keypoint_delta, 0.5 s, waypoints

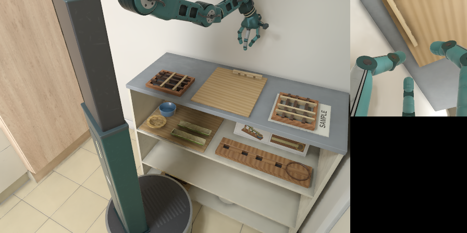R 370 559 1260, 1 100 0, -100 1 -8, 52, tips 0 -14 152, 38 22 153, -39 22 153. Base. Camera 756, -1 64 77, 100 2 0

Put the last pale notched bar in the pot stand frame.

R500630500495500500504500500t500500500i500500500m500500500 B500500500
